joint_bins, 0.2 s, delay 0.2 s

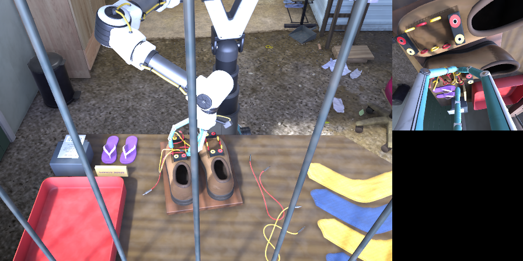R joints 98 40 -113 95 -98 87 -78, 517 -240 917, 0 -33 -94, 69 -69 24, 38, tips 0 -9 200, 4 5 202, -52 30 200. Torso joints 401. Base. Camera 1298 -305 1835, -69 8 -72, 14 99 -2

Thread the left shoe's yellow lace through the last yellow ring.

128 128 128 128 128 128 128 54 128 128 128 135 127 128 128 128 128 128 128 128 128
